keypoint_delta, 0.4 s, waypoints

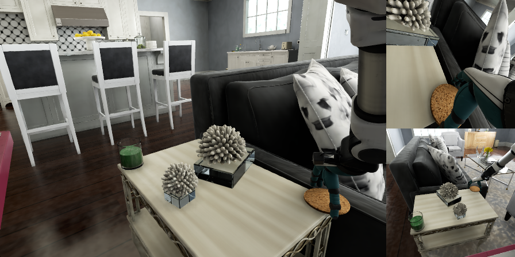R 310 362 475, 0 100 1, 17 -1 99, 96, tips 15 -15 121, 21 108 123, 4 109 124, -13 110 120. Camera 373, -2 33 94, 100 5 0

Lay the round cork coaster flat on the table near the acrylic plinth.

R500502499500499498500501498t500500500i500500500m500501500r500500499
